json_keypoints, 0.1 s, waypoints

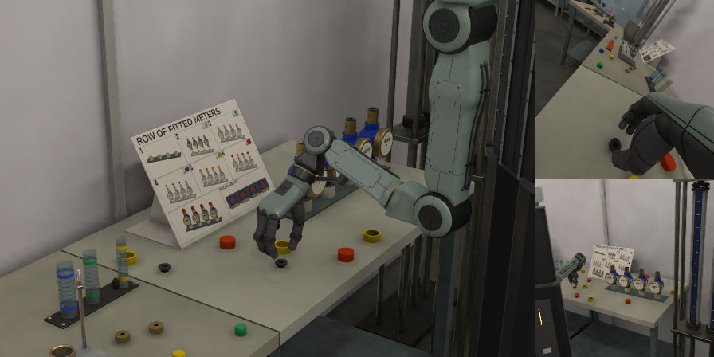R 394 -193 51, 1 0 -100, 91 42 1, 41, tips 19 26 149, 31 86 150, 8 86 150, -13 48 80. Base. Camera 753 1593 941, -17 -92 -37, -98 18 0
{"arm": {"points": [392.7, -193.2, 171.2, 366.2, -205.5, 50.9, 421.4, -179.9, 51.5], "thumb": [18.9, 26.4, 148.6], "index": [30.6, 86.2, 150.1], "middle": [8.4, 86.3, 149.8], "ring": [-13.2, 48.1, 79.8]}, "base": [0.0, 0.0, 0.000]}

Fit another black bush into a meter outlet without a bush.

{"arm": {"points": [393.8, -195.0, 157.7, 367.3, -207.1, 37.3, 422.8, -181.9, 38.0], "thumb": [19.4, 27.3, 148.6], "index": [30.5, 85.3, 150.1], "middle": [8.4, 85.3, 149.8], "ring": [-13.3, 48.7, 79.0]}, "base": [0.4, 0.0, 0.000]}
